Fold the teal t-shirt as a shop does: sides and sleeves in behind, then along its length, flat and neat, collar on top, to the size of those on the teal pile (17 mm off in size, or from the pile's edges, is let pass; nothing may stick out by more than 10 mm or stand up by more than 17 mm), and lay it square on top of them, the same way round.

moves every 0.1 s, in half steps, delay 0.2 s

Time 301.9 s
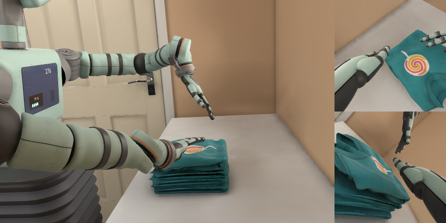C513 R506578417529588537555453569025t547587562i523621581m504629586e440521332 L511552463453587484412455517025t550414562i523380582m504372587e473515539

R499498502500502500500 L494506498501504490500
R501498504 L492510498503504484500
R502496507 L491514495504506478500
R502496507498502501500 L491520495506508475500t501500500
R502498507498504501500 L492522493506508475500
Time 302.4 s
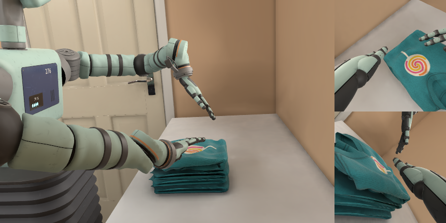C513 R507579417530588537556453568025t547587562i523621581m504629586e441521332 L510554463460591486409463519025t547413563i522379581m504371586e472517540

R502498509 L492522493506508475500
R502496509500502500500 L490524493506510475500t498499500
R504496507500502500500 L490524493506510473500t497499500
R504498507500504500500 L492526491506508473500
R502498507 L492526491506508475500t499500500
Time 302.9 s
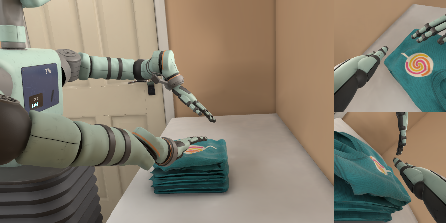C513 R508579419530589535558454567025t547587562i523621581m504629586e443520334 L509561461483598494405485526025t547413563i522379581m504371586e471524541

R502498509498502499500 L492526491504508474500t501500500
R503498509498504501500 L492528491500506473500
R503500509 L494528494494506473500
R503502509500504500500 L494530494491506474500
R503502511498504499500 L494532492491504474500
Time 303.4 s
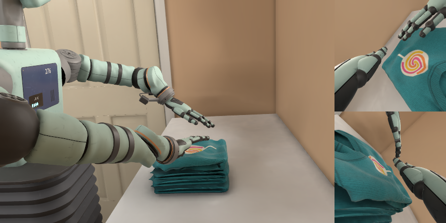C513 R509579421530589533560455566025t547587562i523621581m504629586e445521336 L508569459509600496406509532025t546413563i522379581m504371586e467533542

R501504511 L495532490490504472500
R503504509500504500500 L497530491491504474500
R503504509500504500500 L496528493492504477500
R500504506 L497522495493504481500
R499502504499502502500 L497514497495502488500
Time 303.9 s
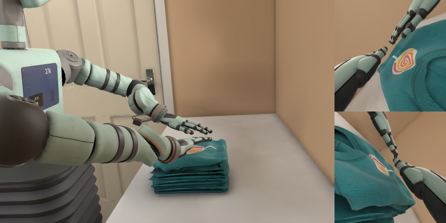C513 R511581424531590532563456564025t547587562i523621581m504629586e447523338 L508578456532594487413534534025t546413563i522379581m504371586e460545544

L499506498498502493500
R499498502
hold
hold
hold
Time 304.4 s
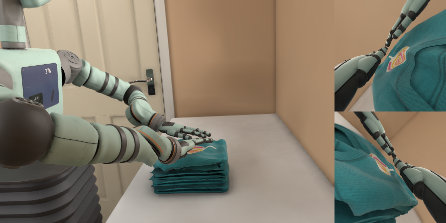C513 R511582425530590531564456564025t547587562i523621581m504629586e447523339 L509582455539591483416542535025t546413563i522379581m504371586e458548544

R498496499501500498500 L498498501
R498498499 L498498501500498500500
R498502499 L498502501
R498504501 L498504499
R498504501 L500506500
R498506499 L499506502
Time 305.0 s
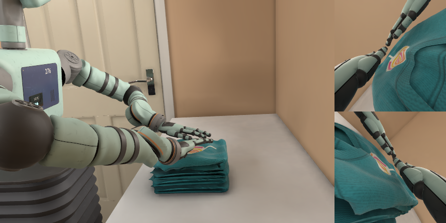C513 R511582425531590531563456564025t547587562i523621581m504629586e447525339 L508582455539591484416542534025t546413563i522379581m504371586e457549544

R498506499 L498508501
R498506501 L496508499
R498506501 L498506499
R498508499 L498506501
R498508499 L498508501
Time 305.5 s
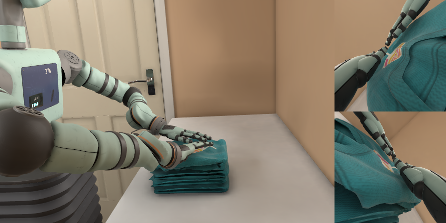C513 R511585425531590532563456564025t547587562i523621581m504629586e447527339 L508585455539591484416542534025t546413563i522379581m504371586e457550544

R498508499 L498508499
R498506501 L500506500
R498506501 L499506502
R498508501 L498506501
R498508499 L498508499
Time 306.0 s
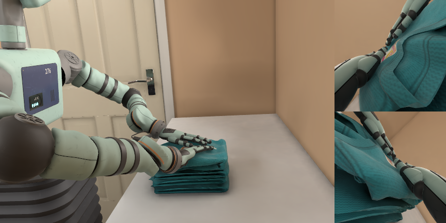C513 R511588425531590531563456564025t547587562i523621581m504629586e446530340 L509588455539591484416542534025t546413563i522379581m504371586e456551544

R500506500 L498508499
R500506500 L498506499
R498506499 L498508499
R498506501 L498508501t501500500
R498508501 L498506501m500501501
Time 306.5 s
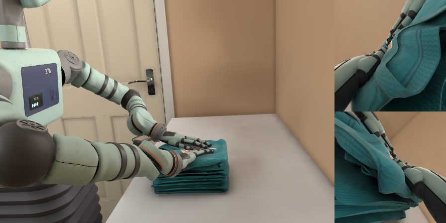C513 R511590425531590531563456564025t547587562i523621581m504629586e446532340 L509590455539591484416542534025t546413563i522379581m504371585e455553543

R498506499t500499501 L498506499
R498504499 L498504499t499500500
R498504501498500499500t500499501 L499504502500500500500t501500500m499503503
L499502502t501500500
Ri499500500 Li501502502
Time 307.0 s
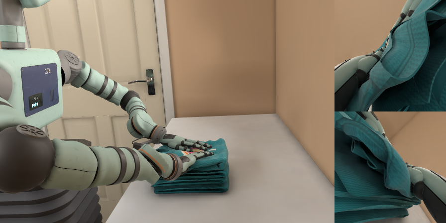C513 R511592425531590532563456563025t546588562i523621581m504629585e445533341 L508592455539590483416543534026t546412562i522379580m504370584e454554543

Rt502499501 Lm499503504
Lt501501500
Rt502499501i500499501 Li500502502m500504504
Rt502499501 Lt500501500
Lm499504504
Lt500500501
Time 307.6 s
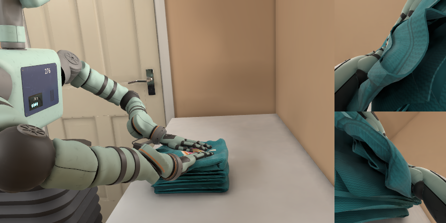C513 R511592425531590531563456564025t546587562i522621581m504629585e445533341 L508592455540590483417543534025t547413562i523379581m504371585e454554543

Rt502499501 Lt499500501i500501502
Rm500499501 Lt500500501
Rt502499501 Lm499504505
R500502500t503499500 Li500502502
Rt501499501
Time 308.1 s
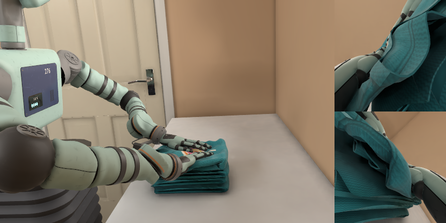C513 R511592425531590531563456564025t548587562i522620581m504628586e445533341 L508592455540590483417543534025t547413563i523379581m503371585e454554543

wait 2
R498494501t500499501 L499496502m500504504
R498484501 L499486502e510488501
R500470500 L499470502e513482504
R498456499 L498456499t500500499e513480504
R496444499499504504500t500501499m500501499e516440496 L498444501500498506500i500499499m500499499e516474501
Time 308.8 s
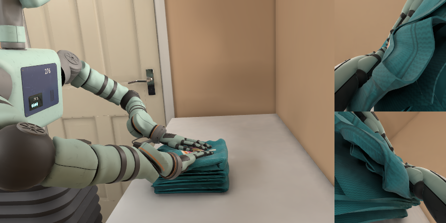C513 R511590425531590531563456564025t547586563i522620582m504628586e446530340 L509590455539590484416543534024t547413563i523381582m504373588e456552544

R494438498497510510500t499501499 L499438504501496511500m500497497e522466503
R490436491494518513500 L499436510501496517500
R484436483493522517500 L502436515502494521500m500498498
R480438477492524519500 L502438520503492524500
R478442475492524520500 L500440521503492524500
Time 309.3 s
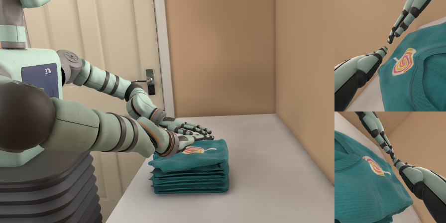C513 R510575423527593526572463558025t547587562i522620582m504629585e449511338 L509575457530594485412534532025t547413562i523380582m504372587e461542545

R482446478494522521500 L501446519501492523500
R484452483496522522500e499428510 L501452517499494523500
R488456486497520522500e498432514 L501456517499494523500e515452507
R490458486499520525500 L500460515497496524500
R490460486501520525500 L500460513497496524500
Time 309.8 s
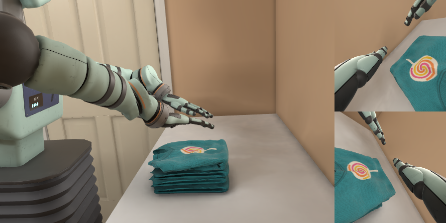C513 R505561417513598516589481541025t547587562i522620582m504629585e448491339 L509561462510599488404513526025t547413562i523380582m504371586e466530546

R489464488501520525500 L498464512497496522500
R491464489501518525500 L501464511497496522500
R493466489501518525500 L501466511497496522500
R493470489501520525500 L499468510496496522500
R493472489501520525500 L499470510496496522500
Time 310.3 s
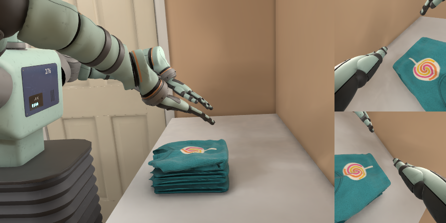C513 R502551413492598517597503524025t547587562i522620582m504629585e445478342 L509552465488598485403492523025t547413562i523380582m504371586e468519547

R492474491501520525500 L499474510497496522500
R492476493501518525500 L499478510497494522500
R494480494501516523500 L500482508498496520500
R495486496501514519500 L500486506497496518500
R496492499500510513500 L499490502498498512500
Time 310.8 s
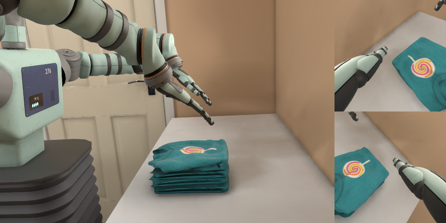C513 R500545411473594521596527506025t547587562i522620582m504629585e445473345 L508545468469593481406472519025t547413562i523380582m504371586e469513547

R498494499500506508500 L498494501500498506500
hold
R496496499500502500500 L498496501500500500500
R496498499
hold
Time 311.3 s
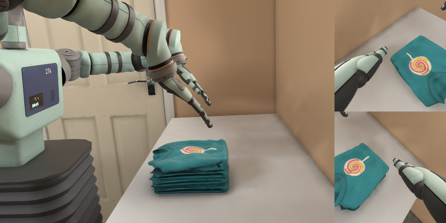C513 R500543410466591524594535500025t547587562i522620582m504629585e445472346 L508543469461590480408464517025t547413562i523380582m504371586e469512547

hold
hold
hold
R498498499
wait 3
Lt508506504i499504504m500502502
Lt519527518i497512512m500511510
Lt512553533i496524519m500521515
Lt484573539i496525517m500532516
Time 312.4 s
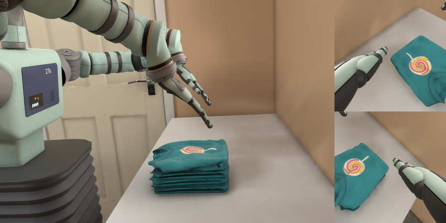C513 R500544410466591524594535499025t547587562i522620582m504629585e445472346 L508543469461590480408465518026t550416564i522382584m504372587e469512547

Lt451575527i498517510m500529510
Lt457550512i499511505
Lt469528499
Lt488512497
Lt493506498
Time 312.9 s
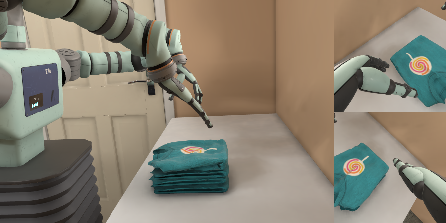C513 R500544410466591524594535499025t547587562i522620582m504629585e445472346 L508543469461590480408465518081t522503606i518409603m504409605e469512547

hold
L498498499
L498504501501498498500
L499512502502498492500
L501522504502496488500
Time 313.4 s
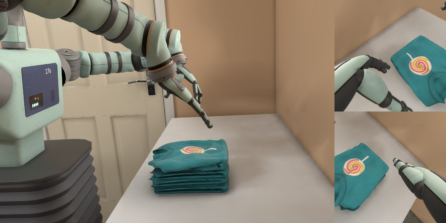C513 R500544410466591524594535499025t547587562i522620582m504629585e445472346 L508544469462590480408465517081t513511603i518411604m504410605e469512547

L503532505503494484500
L503538505506494481500
L501542504506492479500
L501544504505492476500
L499544502505494476500
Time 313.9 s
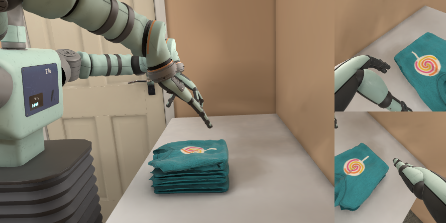C513 R500544410466591524594535499025t547587562i522620582m504629585e445472346 L510553470476595482403477512081t513511603i518411604m504410605e467518549

L498544501507492477500
L498544501506492481500
L496544501502496486500
L496546499502498492500
L496546499
